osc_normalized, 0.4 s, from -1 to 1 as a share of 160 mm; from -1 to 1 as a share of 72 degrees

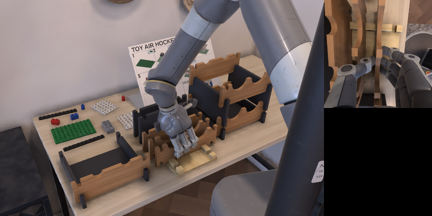R 536 138 66, 9 -27 -96, -94 -34 1, 7, tips 0 -16 175, 30 14 178, 0 14 178, -30 14 178. Camera -296 370 797, 82 -16 -56, -19 -98 0

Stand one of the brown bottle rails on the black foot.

[0.004, 0.014, 0.364, 0.000, 0.000, -0.021, 1.00, 0.000, 0.007, -0.005, 0.000, -0.010, -0.006, 0.000, -0.014, -0.008, 0.000, -0.011, -0.004]
